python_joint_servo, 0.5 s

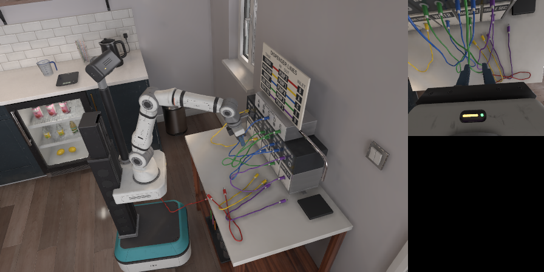R joints 22 14 82 10 70 -33, 591 -180 1081, 28 6 -96, 15 -99 -1, 28. Torso joints 347. Base. Camera 334 -1244 1997, 6 78 -63, 99 -12 -6
arm.servo_j([0.391, 0.246, 1.429, 0.172, 1.224, -0.579])
arm.gripper.move(0.028)
torso.move(0.347)
base.move(0.000, 0.000, 0.000)

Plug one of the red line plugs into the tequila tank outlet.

arm.servo_j([0.603, 0.370, 1.436, 0.163, 1.179, -0.801])
